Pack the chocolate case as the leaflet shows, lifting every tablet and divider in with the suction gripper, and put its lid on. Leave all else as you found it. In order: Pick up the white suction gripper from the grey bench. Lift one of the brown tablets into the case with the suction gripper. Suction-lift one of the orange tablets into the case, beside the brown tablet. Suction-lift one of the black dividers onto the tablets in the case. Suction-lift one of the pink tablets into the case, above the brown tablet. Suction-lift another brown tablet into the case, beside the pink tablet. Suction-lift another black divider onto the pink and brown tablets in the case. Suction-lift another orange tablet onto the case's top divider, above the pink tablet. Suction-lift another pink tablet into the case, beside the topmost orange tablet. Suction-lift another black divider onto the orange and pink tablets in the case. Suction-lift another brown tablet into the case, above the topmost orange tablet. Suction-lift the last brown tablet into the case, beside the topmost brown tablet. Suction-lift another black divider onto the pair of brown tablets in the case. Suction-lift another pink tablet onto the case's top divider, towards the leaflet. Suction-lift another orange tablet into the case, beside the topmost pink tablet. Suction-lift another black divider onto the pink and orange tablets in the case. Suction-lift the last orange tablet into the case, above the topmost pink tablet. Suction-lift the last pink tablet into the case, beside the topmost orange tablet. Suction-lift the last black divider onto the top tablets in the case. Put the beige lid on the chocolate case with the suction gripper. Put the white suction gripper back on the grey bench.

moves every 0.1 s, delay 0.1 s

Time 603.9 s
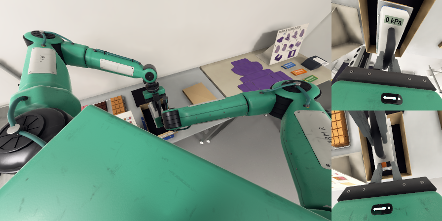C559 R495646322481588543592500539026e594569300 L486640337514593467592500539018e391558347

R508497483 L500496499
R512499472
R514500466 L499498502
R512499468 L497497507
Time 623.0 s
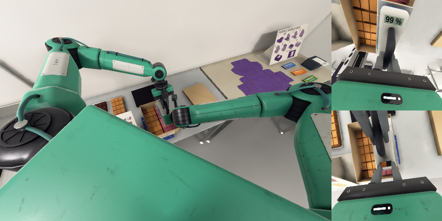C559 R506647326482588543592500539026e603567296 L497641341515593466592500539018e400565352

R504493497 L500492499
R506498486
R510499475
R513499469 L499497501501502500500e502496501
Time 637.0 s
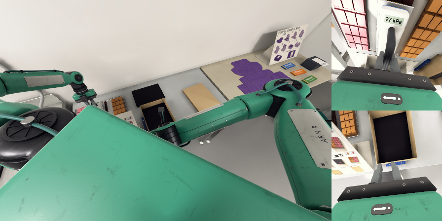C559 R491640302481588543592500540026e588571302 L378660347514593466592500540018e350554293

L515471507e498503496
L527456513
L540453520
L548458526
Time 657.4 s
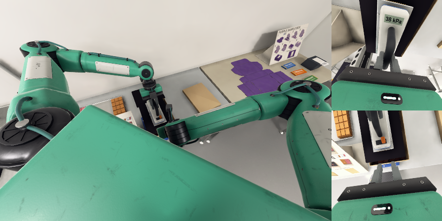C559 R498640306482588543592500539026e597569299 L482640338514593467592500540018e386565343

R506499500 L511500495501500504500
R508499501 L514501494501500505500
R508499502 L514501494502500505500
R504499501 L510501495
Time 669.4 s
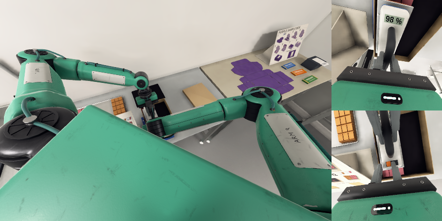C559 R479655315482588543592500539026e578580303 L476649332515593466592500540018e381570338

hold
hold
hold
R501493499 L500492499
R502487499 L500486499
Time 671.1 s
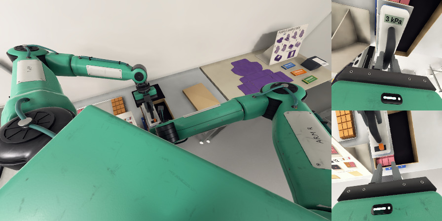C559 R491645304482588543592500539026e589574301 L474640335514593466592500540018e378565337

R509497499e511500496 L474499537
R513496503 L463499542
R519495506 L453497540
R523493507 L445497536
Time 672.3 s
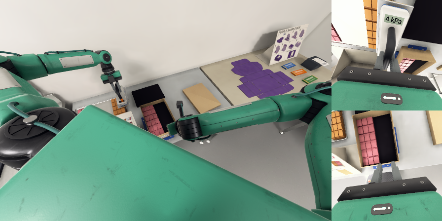C559 R509640310482588543592500539026e609566293 L413648372514593466592500538018e361561316

R501499498 L478510489
L488505493
L495500496
L498498498
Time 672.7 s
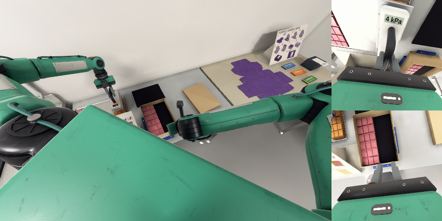C559 R509640310482588543592500539026e609566293 L404653369513593466592501538018e359560313

hold
hold
L504498492
L507500484
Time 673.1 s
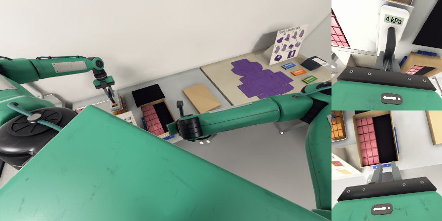C559 R509640310482588543592500539026e609566293 L404653368513593466592501538018e358560312

L508506478500499499500
L508512476
L506515483
L503513492
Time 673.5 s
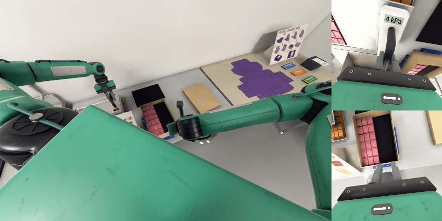C559 R509640310482588543592500539026e609566293 L407658360514593466592500539018e357559311

L501507498
hold
L500500499
L501494499
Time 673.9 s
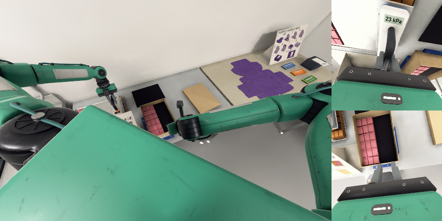C559 R509640310482588543592500539026e608566294 L407660359515593466592500539018e357560312

L507482501
L514467504
L525457508
L534454512
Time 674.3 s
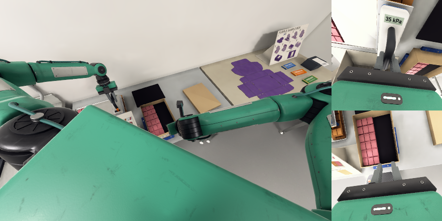C559 R509640310482588543592500539026e609566293 L412652360514593466592500539018e358559311

L540461515
L541473516e516504527
L543484514e520503530
L545492510
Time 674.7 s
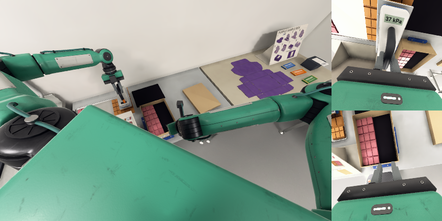C559 R509640310482588543592500539026e608566293 L428638368514593466592500539018e364561321

L549496498
L554496485
L559496473
L562496466e525505525
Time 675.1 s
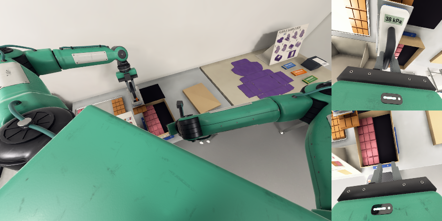C559 R509640310482588543592500539026e608566293 L451638366514593466592500539018e373563331

L563496464e531506528
L563497464e536505530
L559497466
L551496470
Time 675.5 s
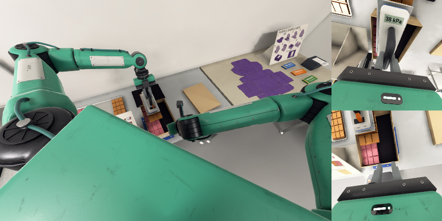C559 R509640310482588543592500539026e608566293 L478637351514593466592500539018e387565343

L536496478
L522497485
L509497493500500500500
L502497498
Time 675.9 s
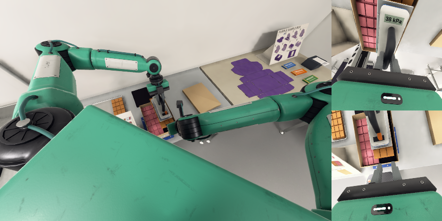C559 R509640310482588543592500539026e607566293 L492637343515593466592500539018e394567348

hold
hold
R503499499 L506497494
R504500501 L510498491
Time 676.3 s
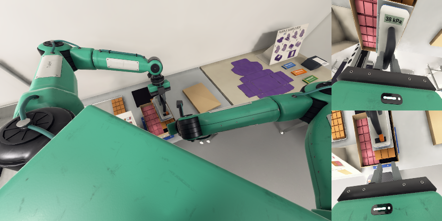C559 R509640310482588543592500539026e608566293 L493637343515593466592500539018e396567349

R502505507 L509501492
R499511515 L505506495
R492522524 L503516498
R487530530 L503523500
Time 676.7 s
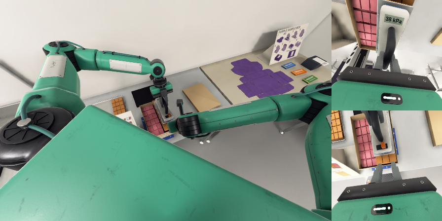C559 R509644316482588543592500539026e606568294 L496640341515593466592500539018e398570350

R489527526 L502521500
R492519517 L501513499e507504502
R493509505 L501504498
R492501496
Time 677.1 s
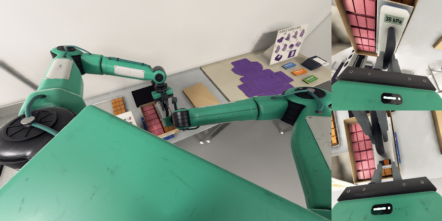C559 R504655325482588543592500539026e601574295 L496649341514593466592500539018e400573350

R491499494
R490499495
R493499496
hold
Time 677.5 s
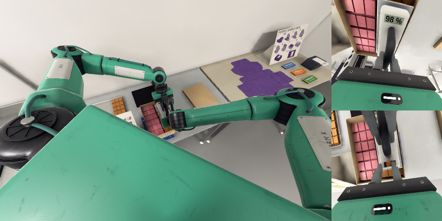C559 R500655324482588543592500539026e598575297 L496649341515593466592500539018e400573351

hold
hold
L500498498
hold
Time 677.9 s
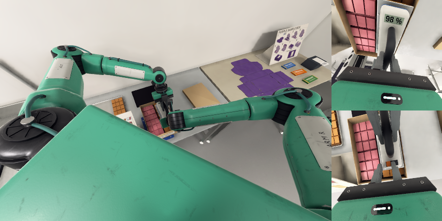C559 R500655324482588543592500539026e597575297 L496649341515593466592500539018e400573351

R501496499 L500495499
R501491499 L500489499
R504484500 L501482498
R510477502 L500476498
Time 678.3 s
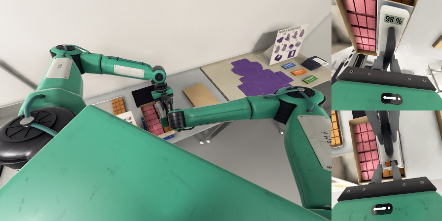C559 R501651324482588543592500539026e599573297 L497646341515593466592500539018e400571350

R514478504 L500478499
R514486504 L501485499
R511494502 L500493498
R506497500
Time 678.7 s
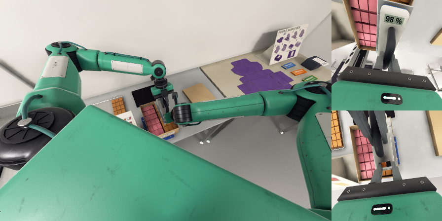C559 R506645326482588543592500539026e604567295 L496640341515593466592500539018e398569350

R505499491
R508499479
R512499470 L500497500500502501500
R514500467 L498497503500504501500
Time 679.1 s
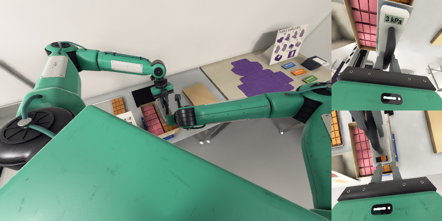C559 R510645319482588543592500539026e608567293 L496640341514593466592500538018e399569350

R511500472 L493498510500509500500
R505499483 L485498520500516500500
R496498491 L478498530501523500500e503495502
R490496494 L474498537501528500500e504494503
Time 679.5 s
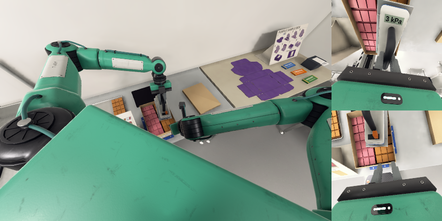C559 R511645311482588543592500539026e610569292 L490640350505593463599500515018e399568351

R486494493 L472498540500530500500e507495504
R483493491 L472498541500531500500e507496504
R482493490 L472497542501532500500e509495505
R482493490 L472497542501532501500e510497505
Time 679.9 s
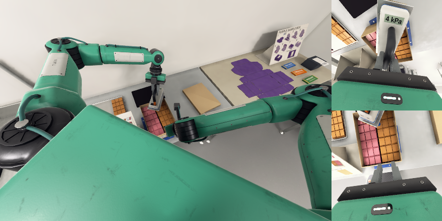C559 R504642308482588543592500539026e603569295 L477639368488593464595500469018e401566352

R483494491 L472498542501532501500e510496505
R487495492 L472500542501532500500e510497505
R492497494 L473506543500531500500e509498504
R496498497 L474516542500531500500
